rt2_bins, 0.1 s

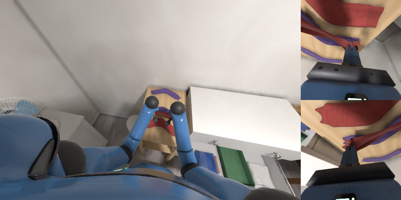R 495 -95 398, 32 -12 -94, 38 93 0, 3. L 508 93 398, 33 9 -94, -29 96 0, 3. Base. Head 11 52. Camera 104 15 1054, 61 12 -78, 20 -98 0

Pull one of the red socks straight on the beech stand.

0 124 128 123 127 128 128 255 124 128 122 128 128 128 255 128 128 128 128 128
